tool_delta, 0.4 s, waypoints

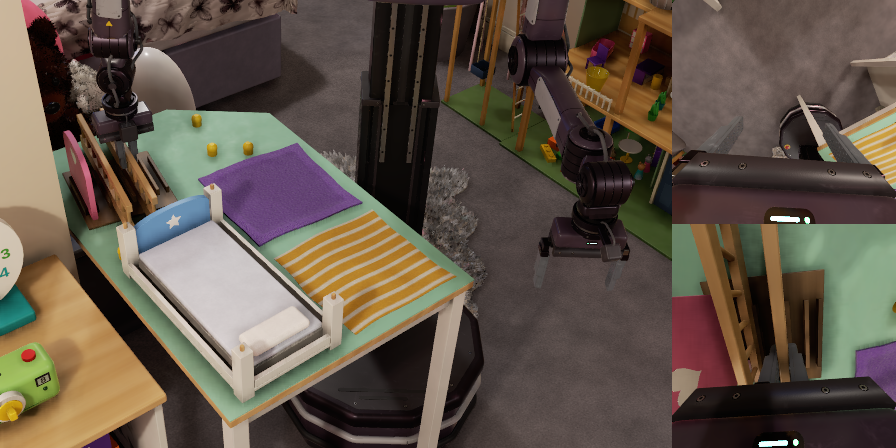R -387 1155 1501, 0 100 0, 89 0 47, 12. L 437 1055 1079, -1 100 0, -100 -1 1, 110. Base. Camera 1964, 2 66 75, 100 -4 0

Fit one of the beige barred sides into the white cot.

R478507412500499499489 L500500500 B500500500
